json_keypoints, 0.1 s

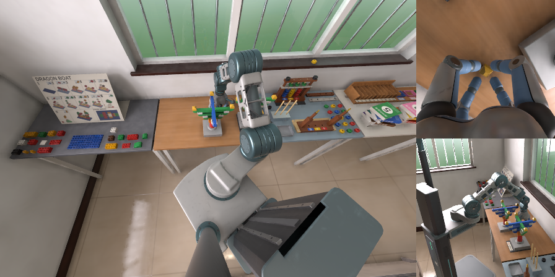R 475 -322 766, 0 -1 -100, 44 90 -1, 33, tips 0 -26 157, 26 0 157, 0 26 157, -26 0 158. Base. Head -36 61. Camera -7 124 1530, 39 -29 -88, -59 -80 0
{"arm": {"points": [475.1, -321.1, 886.3, 463.5, -345.8, 766.5, 486.9, -297.9, 766.2], "thumb": [0.0, -26.0, 157.0], "index": [26.2, 0.0, 157.4], "middle": [0.0, 26.2, 157.3], "ring": [-26.1, 0.0, 157.6]}, "base": [0.0, 0.0, 0.000], "head": [-0.636, 1.066]}

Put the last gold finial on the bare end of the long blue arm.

{"arm": {"points": [474.9, -320.9, 877.3, 463.6, -345.8, 757.5, 487.0, -297.7, 757.2], "thumb": [0.0, -26.1, 157.0], "index": [26.4, 0.0, 157.5], "middle": [0.0, 26.7, 157.6], "ring": [-26.4, 0.0, 157.3]}}
